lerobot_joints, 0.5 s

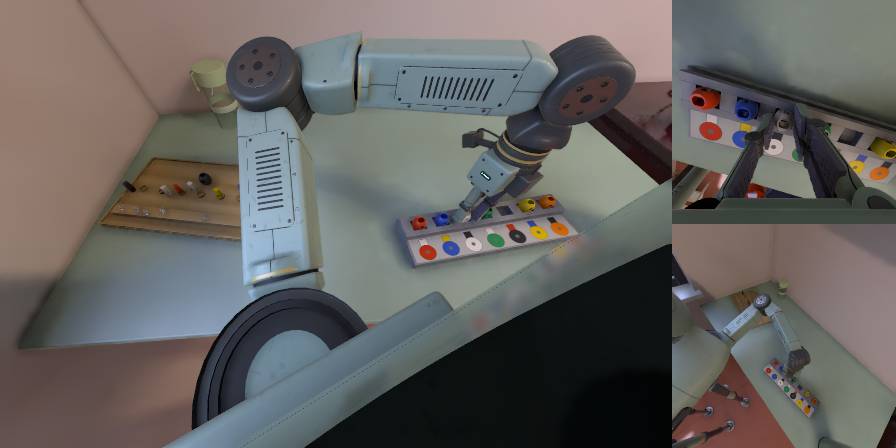R joints 12 110 75 116 65 94 -131, 337 -392 56, 0 0 -100, 1 -100 0, 25. Torso joints 602. Base. Head -27 57. Camera 218 -31 427, 48 -24 -84, -45 -89 0
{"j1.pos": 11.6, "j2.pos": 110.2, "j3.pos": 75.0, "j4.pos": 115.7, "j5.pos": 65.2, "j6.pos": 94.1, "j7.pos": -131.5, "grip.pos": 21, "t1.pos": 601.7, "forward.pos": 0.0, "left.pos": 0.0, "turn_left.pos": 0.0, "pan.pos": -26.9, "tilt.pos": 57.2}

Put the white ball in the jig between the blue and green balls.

{"j1.pos": 11.6, "j2.pos": 110.2, "j3.pos": 75.0, "j4.pos": 115.8, "j5.pos": 65.3, "j6.pos": 94.0, "j7.pos": -131.5, "grip.pos": 29, "t1.pos": 601.6, "forward.pos": 0.0, "left.pos": 0.2, "turn_left.pos": 0.0, "pan.pos": -26.8, "tilt.pos": 57.2}
